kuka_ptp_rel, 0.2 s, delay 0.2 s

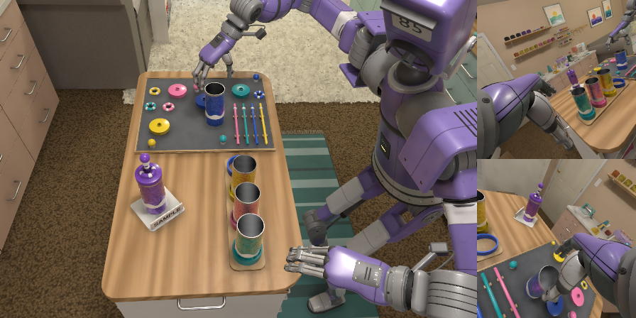R joints 115 84 -81 120 84 -64 19, 458 -308 182, 0 1 -100, 95 32 0, 85, tips 15 -3 124, 24 97 126, 6 97 126, -10 40 66. L joints 20 52 44 124 98 -85 -8, 382 320 222, 21 -36 -91, -80 47 -37, 96, tips 15 12 123, 21 -106 124, 4 -106 125, -13 -107 122. Torso joints 456. Base. Camera 622 542 849, -18 -62 -76, -97 23 5

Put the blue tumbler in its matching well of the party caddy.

R: PTP_REL {A1 0.01, A2 -0.01, A3 -0.01, A4 -0.08, A5 0.04, A6 0.00, A7 -0.08}
R: GRIP(85.2)
